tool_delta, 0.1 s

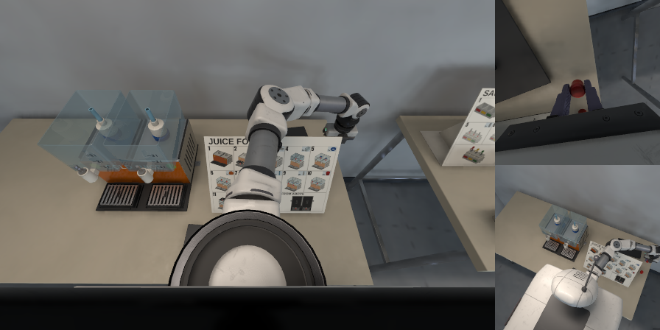R 356 673 514, 0 100 1, 100 0 -1, 26. Base. Head 0 58. Camera 726, 0 85 53, 100 0 0

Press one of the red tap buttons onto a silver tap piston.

R500498448500500500474 B500500500 E500500
